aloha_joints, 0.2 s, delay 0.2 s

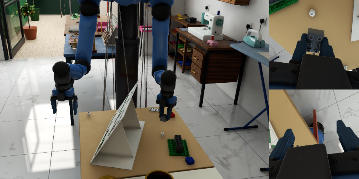R joints 3 29 86 0 -115 -3, 591 -244 153, 0 0 -100, 0 -100 0, 94. L joints 6 11 102 1 -113 -35, 492 259 96, 1 -1 -100, -49 -87 0, 30. Torso joints 633. Base. Camera 1767 166 825, -91 -5 -41, -7 100 2
[0.110, 0.192, 1.786, 0.011, -1.968, -0.618, 0.32, 0.056, 0.503, 1.499, 0.000, -2.001, -0.056, 1.00, 0.633, 0.000, 0.000, 0.000]

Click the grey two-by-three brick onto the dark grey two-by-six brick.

[0.157, 0.527, 1.306, -0.008, -1.865, -0.457, 0.00, 0.056, 0.503, 1.498, 0.000, -2.001, -0.056, 1.00, 0.633, 0.000, 0.000, 0.000]
